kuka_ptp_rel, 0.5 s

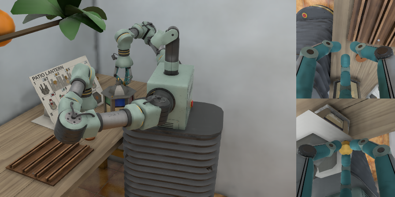R joints 125 51 -94 135 -94 111 21, 307 -210 193, 0 0 -100, -89 -45 0, 18, tips 0 -17 145, 15 8 146, -15 9 146. L joints 100 54 -72 133 -115 131 61, 337 235 159, 0 0 -100, 90 44 0, 19, tips 0 18 146, 15 -9 146, -14 -9 147. Torso joints 241. Base. Camera -176 1331 854, 20 -88 -43, -97 -23 1

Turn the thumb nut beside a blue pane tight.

R: PTP_REL {A1 -1.18, A2 0.10, A3 1.39, A4 0.02, A5 -0.67, A6 1.08, A7 59.63}
R: GRIP(3.4)
R: SET_middle({middle_x -0.5, middle_y -1.0, middle_z -0.1})
L: GRIP(19.2)
